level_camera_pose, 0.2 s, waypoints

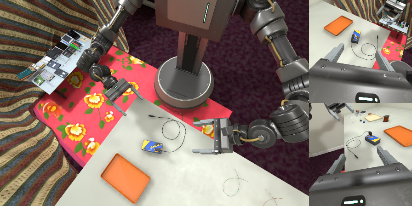R -151 688 274, 69 29 -66, -68 -3 -73, 95. L 109 634 118, -84 54 5, 14 13 98, 95. Camera 1578, -7 92 38, 100 8 0
R462672319569529434432497427095 L527658279416554505514513598095

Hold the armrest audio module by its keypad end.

R469674300578540452448498415090 L506669273428568513520502598090
